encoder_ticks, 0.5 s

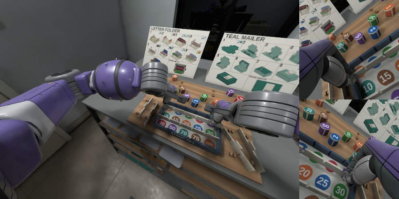R joints 126 43 -101 129 48 -81 94, 485 -87 62, 4 2 -100, 100 -3 4, 0, tips 16 39 124, 17 53 126, 7 45 63, -10 43 56. L joints 98 46 -70 129 42 -93 72, 491 107 64, 4 1 -100, -100 4 -4, 0, tips 16 -36 125, 17 -50 125, 7 -45 62, -11 -43 55. Torso joints 367. Base. Camera 178 37 399, 64 32 -70, 45 -89 0
3483,2537,895,3519,2598,1123,3120,0,16,39,124,17,53,126,7,45,63,-10,43,56,3166,2566,1256,3517,2524,995,2862,0,16,-36,125,17,-50,125,7,-45,62,-11,-43,55,367,0,0,2048

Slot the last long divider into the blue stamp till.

3474,2536,891,3515,2588,1127,3120,0,16,50,121,18,42,122,7,45,63,-10,43,56,3158,2567,1252,3513,2513,1003,2861,0,16,-50,120,18,-44,122,7,-45,62,-10,-42,56,367,0,0,2048
